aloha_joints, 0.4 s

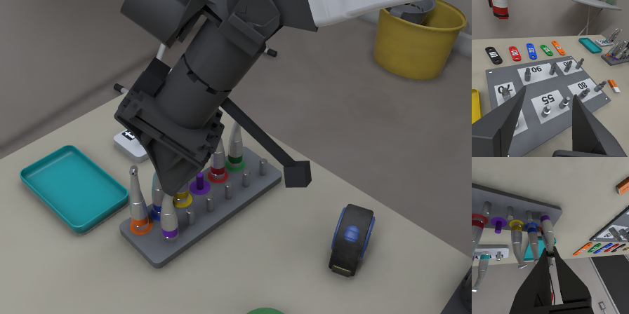R joints 25 2 109 37 81 -1, 383 -120 104, 40 35 -85, -50 86 12, 12. L joints -61 -3 138 60 26 77, 300 376 134, 73 -53 -43, -58 -82 4, 75. Camera 79 142 528, 46 -56 -69, -75 -66 2
[-1.059, -0.057, 2.409, 1.040, 0.459, 1.338, 1.00, 0.439, 0.043, 1.905, 0.649, 1.419, -0.012, 0.16]

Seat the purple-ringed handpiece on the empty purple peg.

[-1.059, -0.057, 2.409, 1.040, 0.459, 1.338, 1.00, 0.440, 0.041, 1.850, 0.711, 1.419, -0.012, 0.02]
